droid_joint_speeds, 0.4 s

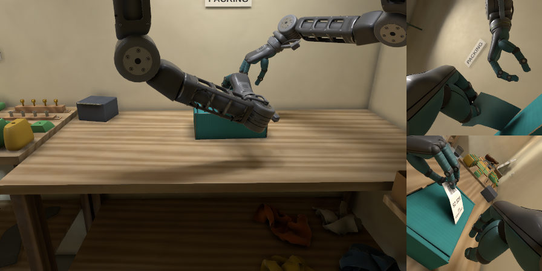R joints 25 30 -44 90 73 -61 -70, 483 -76 161, 16 10 -98, -8 99 9, 21, tips 15 29 125, 21 65 125, 4 64 125, -13 65 121. L joints 4 7 -78 73 -97 -97 102, 364 16 157, 85 37 -38, -41 3 -91, 0, tips 16 -42 123, 21 -53 125, 5 -52 124, -12 -48 120. Torso joints 558. Base. Camera -640 119 397, 93 -1 -37, -1 -100 0

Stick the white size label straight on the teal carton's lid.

[0.00, -0.16, -0.17, 0.08, -0.27, -0.03, 0.39, 0.79, 0.000, 0.000, 0.000, 0.000, 0.000, 0.000, 0.000, 0.000, 0.000, 0.000, 0.000, 0.000, -0.01, -0.09, 0.01, -0.16, 0.03, 0.02, -0.09, 1.00, 0.000, 0.000, 0.000, 0.000, 0.000, 0.000, 0.000, 0.000, 0.000, 0.000, 0.000, 0.000, 0.000, 0.000, 0.000, 0.000]
